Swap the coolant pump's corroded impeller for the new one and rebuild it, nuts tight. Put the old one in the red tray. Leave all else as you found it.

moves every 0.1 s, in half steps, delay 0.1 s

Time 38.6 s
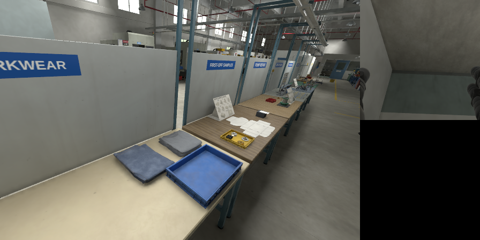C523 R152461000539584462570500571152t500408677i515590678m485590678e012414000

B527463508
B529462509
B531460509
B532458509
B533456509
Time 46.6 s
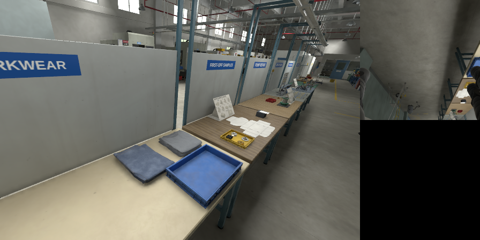C523 R516461105541584535435500576152t500408677i515590678m485590678e486414000

B531477531
B526480528
B522483523
B518486519
B514489514
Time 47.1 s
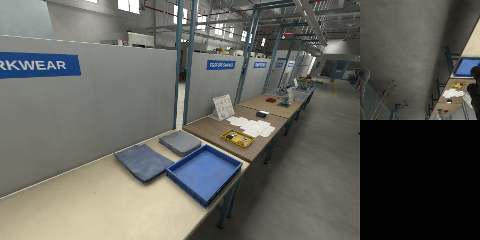C523 R514461130538584538429500570152t500408677i515590678m485590678e496414000

B509493510
B505496506
hold
hold
hold
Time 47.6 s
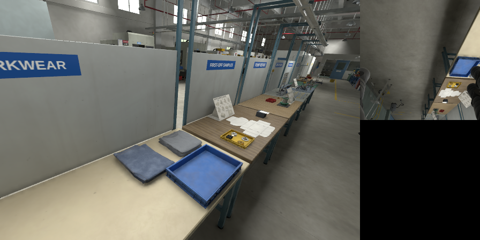C523 R513461137537584540427500568152t500408677i515590678m485590678e499414000

hold
hold
B501499500
B502498500
B505495500
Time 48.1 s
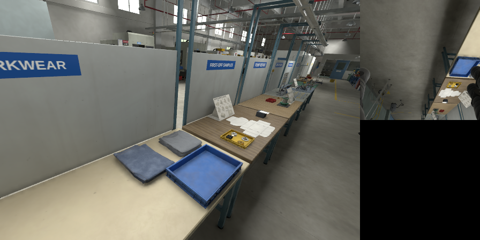C523 R513461138537584540427500568152t500408677i515590678m485590678e500414000

B508492500
B511489500
B513487500
B516484500
R496496497 B519481500
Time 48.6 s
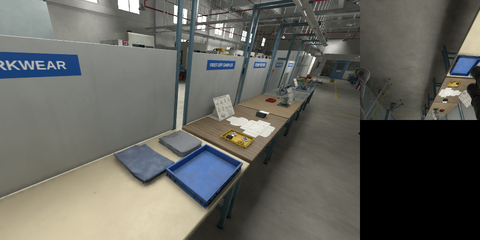C523 R519461144537584540427500568152t500408677i515590678m485590678e506414005

B521479499
B523477499
B526474500
B529471500
B531469499
